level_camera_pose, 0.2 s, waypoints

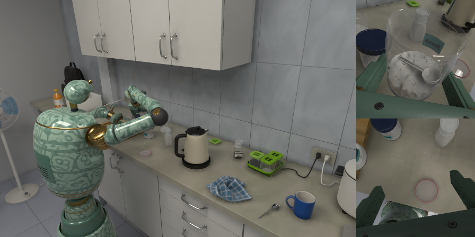R -248 549 1435, 14 88 45, 96 0 -29, 99. L -384 657 1595, 92 38 -12, -13 0 -99, 77. Base. Camera 818, -1 37 93, 100 3 0
R438637609514588545596500471099 L404664649592538488487500401077 B500500500

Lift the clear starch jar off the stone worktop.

L404664649592538488487500401067 B502513466
